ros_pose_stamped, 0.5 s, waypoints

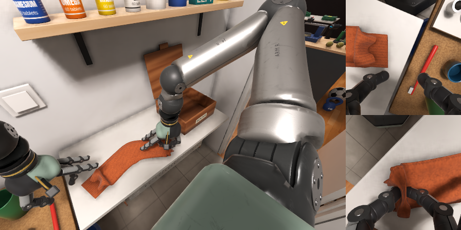R 363 -289 867, 5 5 -100, 71 70 7, 2, tips 0 -11 145, 23 99 132, 0 9 146, -23 99 132. L 439 58 934, 0 0 -100, -18 98 0, 42, tips 0 30 145, 23 -100 132, 0 -29 146, -23 -100 132. Base. Camera 111 -61 1366, 50 -52 -69, -72 -70 0
right_pose: {position: {x: 0.3634, y: -0.2889, z: 0.8668}, orientation: {x: 0.384, y: 0.923, z: 0.032, w: 0.015}}
right_gripper: {position: 0.0022}
right_thumb: {thumb_x: 0.0000, thumb_y: -0.0114, thumb_z: 0.1451}
right_index: {index_x: 0.0230, index_y: 0.0992, index_z: 0.1323}
right_middle: {middle_x: 0.0000, middle_y: 0.0085, middle_z: 0.1464}
right_ring: {ring_x: -0.0230, ring_y: 0.0991, ring_z: 0.1323}
left_pose: {position: {x: 0.4393, y: 0.0575, z: 0.9343}, orientation: {x: 0.089, y: -0.996, z: 0.000, w: 0.002}}
left_gripper: {position: 0.0417}
left_thumb: {thumb_x: 0.0000, thumb_y: 0.0304, thumb_z: 0.1449}
left_index: {index_x: 0.0230, index_y: -0.0999, index_z: 0.1316}
left_middle: {middle_x: 0.0000, middle_y: -0.0290, middle_z: 0.1464}
left_ring: {ring_x: -0.0230, ring_y: -0.1000, ring_z: 0.1315}
base: {forward: 0.0000, left: 0.0000, turn_left: 0.000}

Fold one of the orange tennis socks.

right_pose: {position: {x: 0.3939, y: -0.2487, z: 0.9311}, orientation: {x: 0.322, y: 0.946, z: 0.037, w: 0.015}}
right_gripper: {position: 0.0000}
right_thumb: {thumb_x: 0.0000, thumb_y: 0.0089, thumb_z: 0.1334}
right_index: {index_x: 0.0230, index_y: 0.0892, index_z: 0.1397}
right_middle: {middle_x: 0.0000, middle_y: -0.0238, middle_z: 0.1266}
right_ring: {ring_x: -0.0230, ring_y: 0.0891, ring_z: 0.1397}
left_pose: {position: {x: 0.4391, y: 0.0579, z: 0.9346}, orientation: {x: 0.089, y: -0.996, z: 0.001, w: 0.002}}
left_gripper: {position: 0.0421}
left_thumb: {thumb_x: 0.0000, thumb_y: 0.0307, thumb_z: 0.1449}
left_index: {index_x: 0.0230, index_y: -0.1030, index_z: 0.1287}
left_middle: {middle_x: 0.0000, middle_y: -0.0292, middle_z: 0.1464}
left_ring: {ring_x: -0.0230, ring_y: -0.1039, ring_z: 0.1276}
base: {forward: 0.0000, left: 0.0001, turn_left: 0.000}
